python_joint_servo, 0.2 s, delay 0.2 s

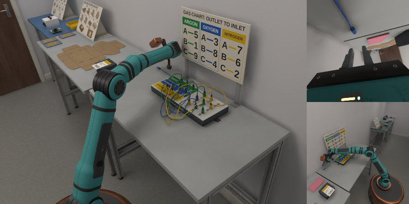R joints -22 27 74 55 64 -85, 863 508 956, 3 81 -59, -100 3 0, 26. Base. Camera 20 -823 1717, 41 71 -57, 83 -55 -8
arm.servo_j([-0.390, 0.469, 1.288, 0.966, 1.118, -1.478])
arm.gripper.move(0.026)
base.move(0.000, 0.000, 0.000)

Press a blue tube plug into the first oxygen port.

arm.servo_j([-0.390, 0.469, 1.320, 0.995, 1.087, -1.511])
